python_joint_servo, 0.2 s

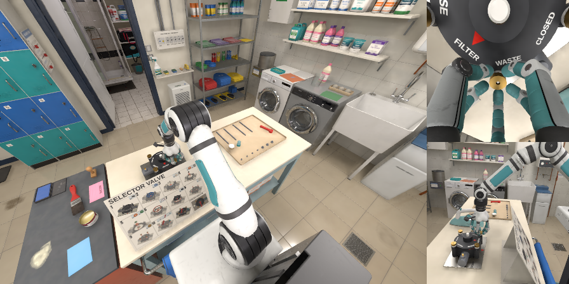R joints -2 43 91 0 46 100, 654 18 103, 1 0 -100, -14 -99 0, 32, tips 0 -24 145, 22 -8 145, 9 22 144, -14 20 146, -22 -7 145. Torso joints 767. Base. Head -33 44. Camera 12 142 856, 59 -39 -70, -55 -83 0
arm.servo_j([-0.029, 0.750, 1.580, -0.001, 0.799, 1.739])
arm.gripper.move(0.032)
arm.move_thumb(0.000, -0.024, 0.145)
arm.move_index(0.022, -0.008, 0.145)
arm.move_middle(0.009, 0.022, 0.144)
arm.move_ring(-0.014, 0.020, 0.146)
arm.move_little(-0.022, -0.007, 0.145)
torso.move(0.767)
base.move(0.000, 0.000, 0.000)
head.move(-0.584, 0.776)

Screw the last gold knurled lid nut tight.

arm.servo_j([-0.029, 0.750, 1.581, -0.001, 0.799, 1.739])
arm.gripper.move(0.039)
arm.move_thumb(0.000, -0.026, 0.146)
arm.move_index(0.026, -0.009, 0.146)
arm.move_middle(0.015, 0.023, 0.146)
arm.move_ring(-0.016, 0.023, 0.146)
arm.move_little(-0.025, -0.009, 0.146)
